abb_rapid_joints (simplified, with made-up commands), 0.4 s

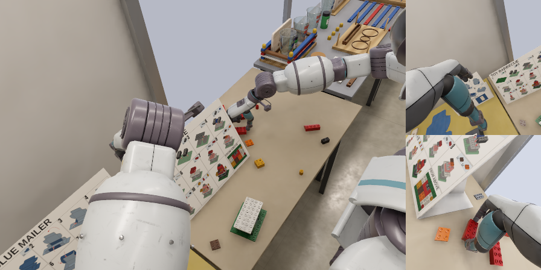R joints 56 53 -62 97 61 -44 1, 686 -238 34, 0 0 -100, 78 62 0, 36, tips 21 18 153, 21 96 154, 9 54 87. L joints 105 80 -66 134 78 -86 53, 521 328 505, 0 0 -100, -100 0 0, 119, tips 22 14 152, 30 -130 154, 6 -130 154. Torso joints 534. Base. Camera 110 517 1052, 50 -46 -74, -76 -64 -12
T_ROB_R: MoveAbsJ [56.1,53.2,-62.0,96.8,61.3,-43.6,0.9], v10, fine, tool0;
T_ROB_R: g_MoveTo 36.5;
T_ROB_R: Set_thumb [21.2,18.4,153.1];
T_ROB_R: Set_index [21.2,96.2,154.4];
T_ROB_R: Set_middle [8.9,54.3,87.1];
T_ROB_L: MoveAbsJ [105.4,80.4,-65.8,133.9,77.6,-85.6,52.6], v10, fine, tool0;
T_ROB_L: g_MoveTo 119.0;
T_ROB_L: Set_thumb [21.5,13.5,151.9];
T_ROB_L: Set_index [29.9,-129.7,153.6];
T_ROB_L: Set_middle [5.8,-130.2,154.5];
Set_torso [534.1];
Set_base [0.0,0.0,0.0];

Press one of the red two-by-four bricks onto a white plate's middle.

T_ROB_R: MoveAbsJ [57.0,62.2,-61.9,110.0,69.3,-45.7,-5.4], v300, fine, tool0;
T_ROB_R: g_MoveTo 21.5;
T_ROB_R: Set_thumb [22.4,37.8,150.2];
T_ROB_R: Set_index [23.5,76.5,151.6];
T_ROB_R: Set_middle [8.9,54.1,80.7];
Set_base [-0.1,0.0,0.0];
